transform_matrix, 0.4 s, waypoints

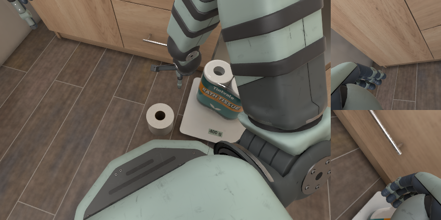R 412 -256 223, -11 9 -99, 76 -63 -14, 54, tips 13 5 105, 17 71 105, 4 71 105, -10 71 102. L 524 52 523, -8 -16 -98, -100 3 7, 81, tips 13 10 103, 18 -89 104, 3 -89 105, -11 -90 102. Camera 106 -29 763, 37 -20 -91, -47 -88 0
right matrix: 0.640 0.760 -0.110 0.412 0.768 -0.634 0.088 -0.256 -0.003 -0.141 -0.990 0.223; gripper: 0.054; thumb: 0.013 0.005 0.105; index: 0.017 0.071 0.105; middle: 0.004 0.071 0.105; ring: -0.010 0.071 0.102
left matrix: -0.014 -0.997 -0.078 0.524 -0.987 0.027 -0.160 0.052 0.162 0.075 -0.984 0.523; gripper: 0.081; thumb: 0.013 0.010 0.103; index: 0.018 -0.089 0.104; middle: 0.003 -0.089 0.105; ring: -0.011 -0.090 0.102

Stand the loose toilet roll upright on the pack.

right matrix: 0.492 0.854 -0.167 0.404 0.868 -0.497 0.016 -0.169 -0.069 -0.152 -0.986 0.129; gripper: 0.052; thumb: 0.013 0.008 0.105; middle: 0.003 0.071 0.105; ring: -0.010 0.072 0.102
